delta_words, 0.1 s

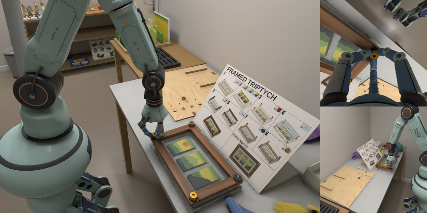R -25 602 642, -1 100 0, -53 0 85, 16, tips 0 -15 146, 15 8 146, -14 8 146. Base. Camera 1478, 0 59 81, 100 1 0

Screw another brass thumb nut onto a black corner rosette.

R left 1 up 1 cw 28 close 15t500511494i483491491m515491491 B500500500
